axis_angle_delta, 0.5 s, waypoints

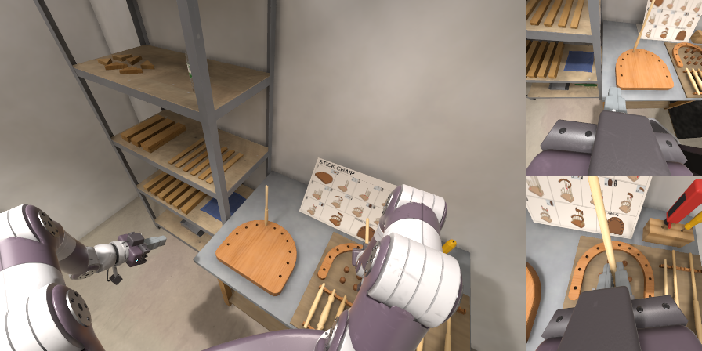R 358 -475 989, 50 -48 -72, -48 -85 23, 10. L 511 223 1074, 50 -65 -57, -81 -59 -3, 0. Base. Camera 23 -18 1776, 71 -16 -69, -22 -98 0

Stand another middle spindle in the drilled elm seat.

right position: 13.9 14.1 3.8; rotation: -0.16 -0.79 0.59 32.8; gripper: 0.0
left position: 0.0 0.0 0.0; gripper: 0.0
base: 0.0 0.0 0.0
